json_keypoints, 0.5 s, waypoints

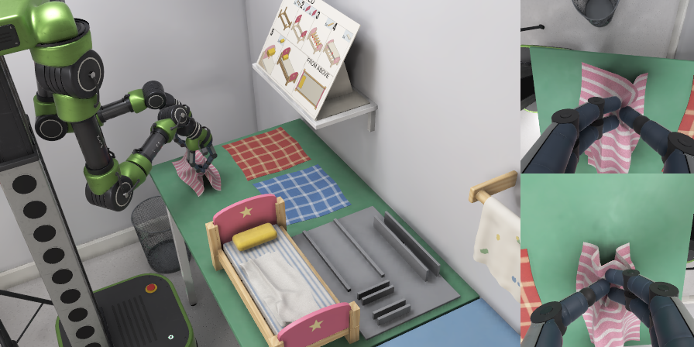R 419 10 83, -1 0 -100, -100 -1 1, 0, tips 0 -6 142, 12 6 145, -12 7 144. L 405 177 85, -1 0 -100, 100 0 -1, 0, tips 0 22 143, 12 6 144, -12 7 143. Base. Camera 22 -1592 1292, 28 74 -61, 91 -41 -8
{"right": {"points": [420.0, 9.7, 202.7, 428.9, 9.8, 82.6, 408.9, 9.6, 82.8], "thumb": [0.0, -5.9, 141.7], "index": [11.5, 6.3, 144.5], "middle": [-11.5, 7.1, 144.3]}, "left": {"points": [406.3, 177.2, 204.5, 415.2, 177.4, 84.4, 395.2, 177.3, 84.6], "thumb": [0.0, 22.0, 143.1], "index": [11.5, 6.0, 143.6], "middle": [-11.5, 7.1, 143.1]}, "base": [0.0, 0.0, 0.000]}

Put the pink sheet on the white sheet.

{"right": {"points": [487.0, -27.0, 314.3, 497.1, -27.1, 194.3, 477.1, -27.2, 194.3], "thumb": [0.0, 7.2, 134.3], "index": [11.5, -6.1, 138.8], "middle": [-11.5, -3.8, 139.1]}, "left": {"points": [473.4, 141.1, 315.1, 483.8, 141.2, 195.1, 463.8, 141.0, 195.1], "thumb": [0.0, 5.8, 137.3], "index": [11.5, 17.0, 137.6], "middle": [-11.5, 16.4, 137.3]}, "base": [0.0, -0.1, 0.000]}
